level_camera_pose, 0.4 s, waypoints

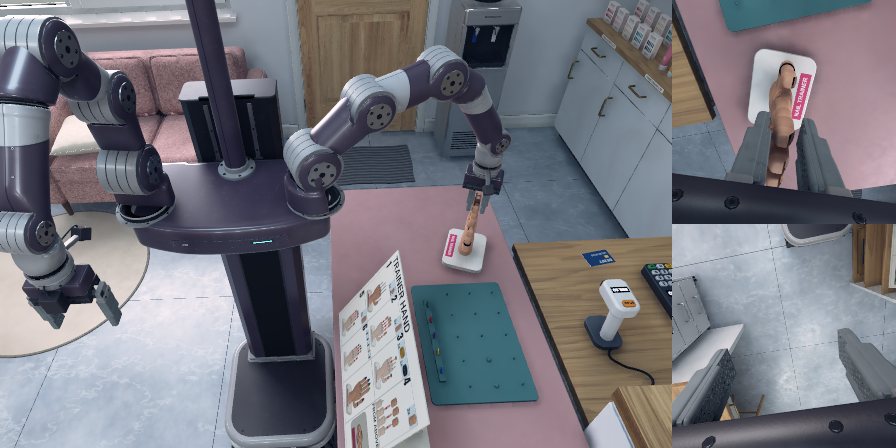R -471 695 473, 0 100 0, 100 0 4, 94. L 365 875 942, -1 100 0, -94 -1 33, 27. Base. Camera 1105, -2 70 71, 100 3 0
R382674368500600500600500504094 L591719486499600500406499533027 B500500500

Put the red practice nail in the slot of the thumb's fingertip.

L591710484 B500500499
